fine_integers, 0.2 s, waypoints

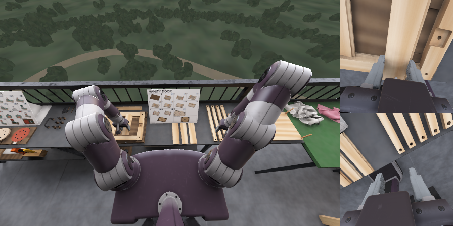R 303 -359 195, 1 0 -100, -33 -94 0, 53. L 389 335 91, -1 -1 -100, -2 -100 1, 47. Base. Camera 12 -2 908, 53 -1 -85, -3 -100 0
30335,-35914,19520,-30931,5292,-132,5323,38948,33539,9081,31273,-259,-168,4707,0,0,0

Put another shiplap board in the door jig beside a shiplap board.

30325,-35939,19502,-30934,5293,-128,5323,40352,42113,7117,31463,-83,-81,3722,0,-60,0
